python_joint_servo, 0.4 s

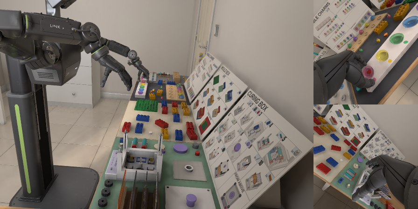R joints 18 116 -5 136 90 -55 49, 397 -312 245, 0 0 -100, 100 0 0, 81, tips 13 -10 103, 18 89 104, 3 90 105, -11 90 102, -24 88 86. L joints 85 92 -105 89 107 -36 -26, 451 528 31, 0 0 -100, -98 22 0, 29, tips 12 -11 105, 13 -69 105, 5 -36 60, -8 -33 52, -18 -33 47. Torso joints 636. Base. Camera 545 -1159 515, 1 93 -36, 100 2 8
right.servo_j([0.316, 2.023, -0.086, 2.373, 1.576, -0.961, 0.858])
right.gripper.move(0.081)
right.move_thumb(0.013, -0.010, 0.103)
right.move_index(0.018, 0.089, 0.104)
right.move_middle(0.003, 0.090, 0.105)
right.move_ring(-0.011, 0.090, 0.102)
right.move_little(-0.024, 0.088, 0.086)
left.servo_j([1.485, 1.612, -1.825, 1.559, 1.870, -0.620, -0.460])
left.gripper.move(0.029)
left.move_thumb(0.012, -0.011, 0.105)
left.move_index(0.013, -0.069, 0.105)
left.move_middle(0.005, -0.036, 0.060)
left.move_ring(-0.008, -0.033, 0.052)
left.move_little(-0.018, -0.033, 0.047)
torso.move(0.636)
base.move(0.000, 0.000, 0.000)

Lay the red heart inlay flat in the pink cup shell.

left.servo_j([1.485, 1.610, -1.826, 1.558, 1.870, -0.619, -0.460])
left.gripper.move(0.027)
left.move_index(0.013, -0.067, 0.105)
left.move_middle(0.005, -0.036, 0.062)
left.move_ring(-0.008, -0.033, 0.055)
left.move_little(-0.017, -0.033, 0.050)
